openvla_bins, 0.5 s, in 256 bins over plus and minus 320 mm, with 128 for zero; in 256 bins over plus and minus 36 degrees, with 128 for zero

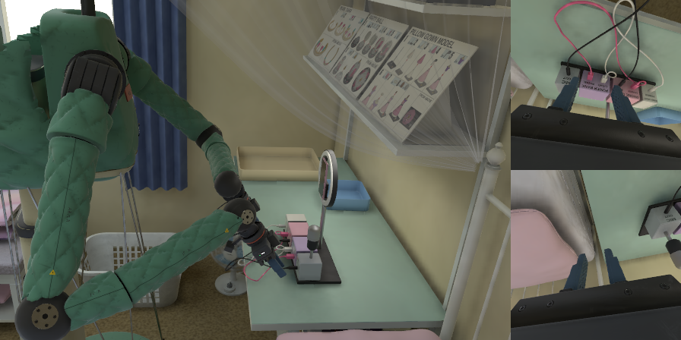R 69 274 1293, 53 75 38, -9 -40 91, 30. L 16 207 1574, 50 78 39, -8 -40 91, 55. Base. Camera 959, 5 -92 -40

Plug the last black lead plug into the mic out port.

128 128 128 128 128 128 69 127 127 128 128 128 128 127 128 128 128
